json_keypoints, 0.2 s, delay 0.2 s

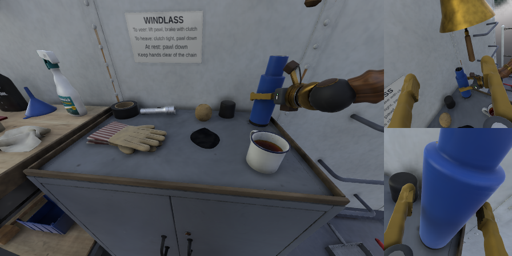R 682 -228 122, 93 20 -31, 21 -98 0, 100. L 457 40 493, 65 -75 -7, -76 -65 -5, 100. Camera 180 9 280, 84 9 -54, 10 -99 0
{"right": {"points": [570.2, -252.3, 159.5, 669.0, -169.7, 121.9, 694.5, -286.8, 122.4]}, "left": {"points": [378.1, 130.7, 501.7, 411.4, 1.3, 489.7, 502.1, 79.7, 495.9]}}

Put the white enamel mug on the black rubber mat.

{"right": {"points": [562.2, -253.8, 162.9, 661.0, -171.1, 125.7, 686.5, -288.3, 126.1]}, "left": {"points": [378.1, 130.8, 501.4, 411.3, 1.4, 489.6, 502.0, 79.8, 495.8]}}
